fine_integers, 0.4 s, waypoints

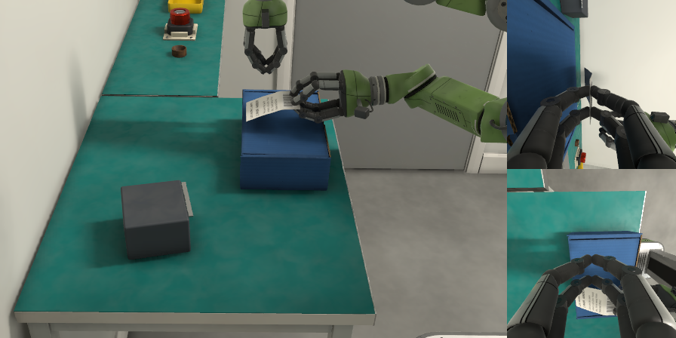R 593 -351 167, -5 1 -100, -100 -1 5, 0, tips 18 -5 147, 18 7 147, -18 6 147, -18 -6 147. L 531 -247 138, 99 1 -13, 13 0 99, 0, tips 19 3 146, 18 -7 145, -18 -6 146, -18 4 146. Base. Camera 637 880 749, -1 -82 -57, -100 0 2
59343,-35089,16749,22042,-21925,-617,0,1831,-536,14651,1842,729,14650,-1842,599,14716,-1842,-612,14738,53091,-24664,13809,13037,13088,11494,0,1852,282,14566,1842,-690,14542,-1842,-604,14577,-1842,377,14570,0,0,0

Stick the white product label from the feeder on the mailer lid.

59367,-35085,16732,22040,-21924,-613,0,1831,-181,14466,1842,273,14444,-1842,48,14416,-1842,47,14449,52406,-25726,13760,13160,13071,11344,0,1852,-2349,12875,1842,2949,12013,-1842,3103,11865,-1842,-3281,11800,12,-11,2
